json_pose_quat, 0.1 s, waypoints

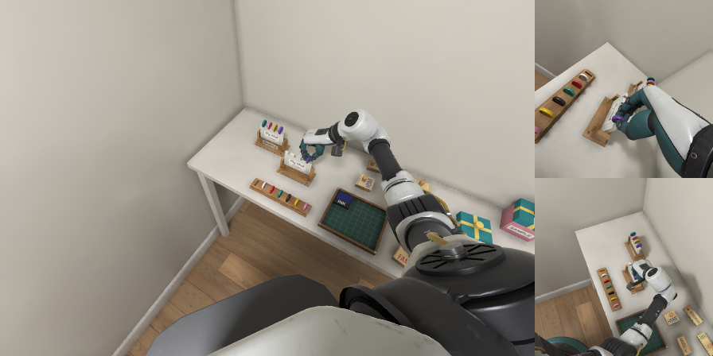R 521 -374 120, 5 4 -100, 79 61 7, 1, tips 15 38 124, 24 54 125, 6 54 125, -10 43 56, -22 42 51. Head -22 54. Camera 60 -33 756, 55 -22 -81, -37 -93 0
{"arm": {"position": [0.521, -0.374, 0.120], "rotation": [0.015, 0.442, 0.896, 0.029], "gripper": 0.001, "thumb": [0.015, 0.038, 0.124], "index": [0.024, 0.054, 0.125], "middle": [0.006, 0.054, 0.125], "ring": [-0.010, 0.043, 0.056], "little": [-0.022, 0.042, 0.051]}, "head": [-0.381, 0.937]}

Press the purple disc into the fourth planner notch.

{"arm": {"position": [0.521, -0.374, 0.116], "rotation": [0.018, 0.448, 0.893, 0.029], "gripper": 0.000, "thumb": [0.018, 0.063, 0.113], "index": [0.021, 0.041, 0.120], "middle": [0.005, 0.042, 0.119], "ring": [-0.010, 0.042, 0.056]}}
